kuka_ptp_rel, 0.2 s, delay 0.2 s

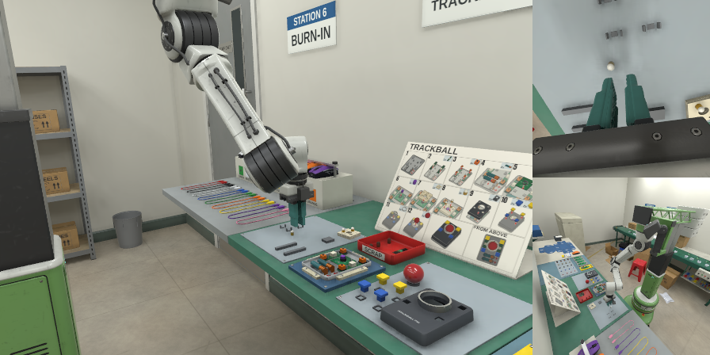R joints 80 44 -131 125 31 -92 152, 629 21 48, 0 0 -100, 100 1 0, 16. Torso joints 578. Base. Camera 15 -918 440, 47 86 -22, 87 -49 -5

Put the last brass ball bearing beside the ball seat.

PTP_REL {A1 0.00, A2 -0.06, A3 -0.14, A4 -0.10, A5 -0.11, A6 0.09, A7 0.05}
